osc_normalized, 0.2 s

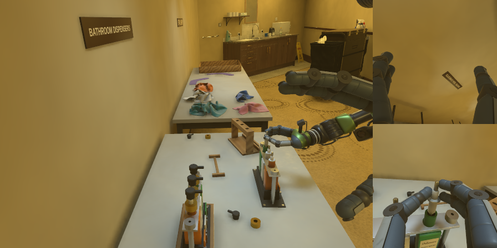R 418 -201 203, 97 -26 1, -25 -93 26, 9, tips 0 -12 146, 12 14 146, -12 14 146. L 511 495 521, 96 28 -8, -25 64 -73, 126, tips 0 75 145, 12 -74 147, -12 -74 147. Base. Camera 626 766 653, 11 -92 -37, -99 -10 -7

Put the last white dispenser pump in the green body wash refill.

[-0.001, 0.000, -0.041, 0.000, 0.000, 0.000, 1.00, 0.000, 0.000, 0.000, 0.000, 0.000, 0.000, 0.000, 0.000, 0.000, 0.000, 0.000, 0.000, 0.000, 0.000, 0.000, -1.00, 0.000, 0.000, 0.000, 0.000, 0.000, 0.000, 0.000, 0.000, 0.000, 0.000, 0.000, 0.000]
